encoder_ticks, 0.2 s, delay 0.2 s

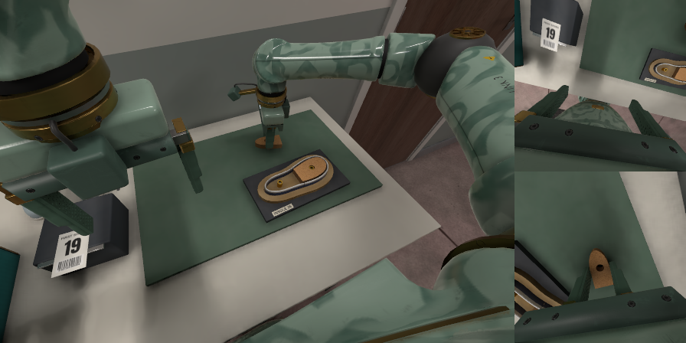R joints 98 44 -99 90 117 -95 4, 542 -254 33, 0 0 -100, 94 -33 0, 34. L joints 132 19 -92 119 153 -100 128, 323 28 242, 0 0 -100, 0 -100 0, 110. Torso joints 286. Camera 155 -33 454, 55 -27 -79, -44 -90 0
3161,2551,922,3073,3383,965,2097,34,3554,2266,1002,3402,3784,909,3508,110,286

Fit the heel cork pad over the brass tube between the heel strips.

3199,2562,924,3101,3423,927,2120,26,3555,2266,1002,3403,3784,909,3508,110,286
